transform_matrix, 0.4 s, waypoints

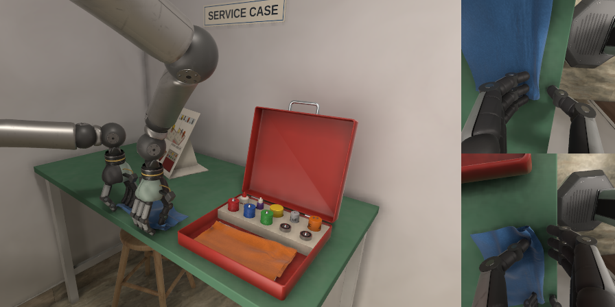R 431 -43 21, -4 -1 -100, -100 1 4, 30, tips 0 -25 144, 23 23 146, 0 23 146, -23 23 146. L 432 137 21, 2 1 -100, -100 2 -2, 29, tips 0 24 145, 23 -23 146, 0 -23 146, -23 -23 147. Base. Camera 1 -666 481, 74 59 -31, 63 -77 2
right matrix: -0.006 -0.999 -0.037 0.431 -1.000 0.006 -0.005 -0.043 0.005 0.037 -0.999 0.021; gripper: 0.030; thumb: 0.000 -0.025 0.144; index: 0.023 0.023 0.146; middle: 0.000 0.023 0.146; ring: -0.023 0.023 0.146
left matrix: -0.015 -1.000 0.017 0.432 -1.000 0.015 0.007 0.137 -0.007 -0.016 -1.000 0.021; gripper: 0.029; thumb: 0.000 0.024 0.145; index: 0.023 -0.023 0.146; middle: 0.000 -0.023 0.146; ring: -0.023 -0.023 0.147
base: 0.000 0.000 0.000

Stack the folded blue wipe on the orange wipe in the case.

right matrix: -0.007 -0.999 -0.035 0.431 -1.000 0.007 -0.005 -0.043 0.005 0.035 -0.999 0.017
left matrix: -0.015 -1.000 0.017 0.432 -1.000 0.015 0.007 0.137 -0.007 -0.017 -1.000 0.018; gripper: 0.030; thumb: 0.000 0.025 0.145; index: 0.023 -0.022 0.146; middle: 0.000 -0.022 0.146
